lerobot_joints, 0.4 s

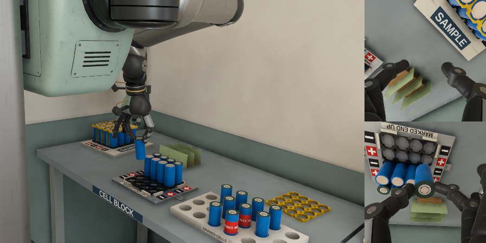R joints 92 -10 -108 98 -70 -11 97, 400 134 163, 16 7 -98, -19 98 4, 25, tips 0 -23 144, 23 78 145, 0 19 146, -23 78 145. L joints 92 46 -111 81 -71 4 -14, 580 348 153, 0 0 -100, 76 64 0, 46, tips 0 33 144, 23 -103 129, 0 -31 146, -23 -102 129. Torso joints 892. Base. Camera -371 -715 511, 73 64 -25, 67 -74 5
{"right_j1.pos": 92.5, "right_j2.pos": -9.6, "right_j3.pos": -108.0, "right_j4.pos": 98.3, "right_j5.pos": -70.5, "right_j6.pos": -10.6, "right_j7.pos": 96.5, "right_grip.pos": 20, "right_thumb_x.pos": 0.0, "right_thumb_y.pos": -23.3, "right_thumb_z.pos": 144.0, "right_index_x.pos": 23.0, "right_index_y.pos": 78.1, "right_index_z.pos": 144.9, "right_middle_x.pos": 0.0, "right_middle_y.pos": 19.4, "right_middle_z.pos": 145.8, "right_ring_x.pos": -23.0, "right_ring_y.pos": 77.7, "right_ring_z.pos": 145.3, "left_j1.pos": 92.4, "left_j2.pos": 45.8, "left_j3.pos": -111.3, "left_j4.pos": 81.1, "left_j5.pos": -70.6, "left_j6.pos": 4.5, "left_j7.pos": -14.1, "left_grip.pos": 37, "left_thumb_x.pos": 0.0, "left_thumb_y.pos": 33.0, "left_thumb_z.pos": 144.4, "left_index_x.pos": 23.0, "left_index_y.pos": -102.8, "left_index_z.pos": 128.9, "left_middle_x.pos": 0.0, "left_middle_y.pos": -31.1, "left_middle_z.pos": 146.0, "left_ring_x.pos": -23.0, "left_ring_y.pos": -102.4, "left_ring_z.pos": 129.0, "t1.pos": 891.8, "forward.pos": 0.0, "left.pos": 0.0, "turn_left.pos": 0.0}

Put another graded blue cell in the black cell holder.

{"right_j1.pos": 86.3, "right_j2.pos": -12.4, "right_j3.pos": -113.2, "right_j4.pos": 90.1, "right_j5.pos": -65.5, "right_j6.pos": -14.1, "right_j7.pos": 91.2, "right_grip.pos": 8, "right_thumb_x.pos": 0.0, "right_thumb_y.pos": 1.1, "right_thumb_z.pos": 133.8, "right_index_x.pos": 23.0, "right_index_y.pos": 78.2, "right_index_z.pos": 144.8, "right_middle_x.pos": 0.0, "right_middle_y.pos": -16.0, "right_middle_z.pos": 127.0, "right_ring_x.pos": -23.0, "right_ring_y.pos": 77.6, "right_ring_z.pos": 145.4, "left_j1.pos": 92.3, "left_j2.pos": 45.7, "left_j3.pos": -111.4, "left_j4.pos": 81.1, "left_j5.pos": -70.5, "left_j6.pos": 4.4, "left_j7.pos": -14.1, "left_grip.pos": 37, "left_thumb_x.pos": 0.0, "left_thumb_y.pos": 33.1, "left_thumb_z.pos": 144.3, "left_index_x.pos": 23.0, "left_index_y.pos": -102.6, "left_index_z.pos": 129.0, "left_middle_x.pos": 0.0, "left_middle_y.pos": -31.1, "left_middle_z.pos": 145.9, "left_ring_x.pos": -23.0, "left_ring_y.pos": -102.1, "left_ring_z.pos": 129.2, "t1.pos": 892.4, "forward.pos": 0.1, "left.pos": 0.0, "turn_left.pos": 0.0}
